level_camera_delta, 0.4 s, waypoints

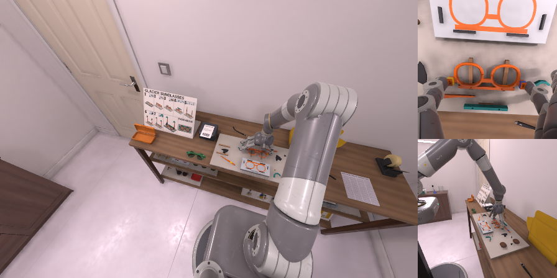R 335 819 531, 0 100 0, -96 0 28, 140, tips 0 -84 177, 30 114 166, 0 79 179, -30 114 166. Base. Camera 869, 0 80 61, 100 0 0

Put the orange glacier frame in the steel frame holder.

R500480500500500500485t500508502i500487508m500489502r500487508 B500500500
